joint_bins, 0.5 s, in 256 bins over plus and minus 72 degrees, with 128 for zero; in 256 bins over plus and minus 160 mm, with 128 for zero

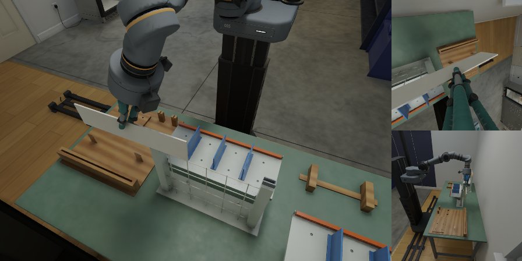R joints 0 -4 59 43 -54 95 -50, 725 -91 359, 3 -42 -91, 50 -78 38, 8. Torso joints 913. Base. Camera 998 248 768, -59 -30 -75, -43 90 -3

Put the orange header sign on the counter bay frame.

129 128 127 130 129 127 128 1 128 127 218 128
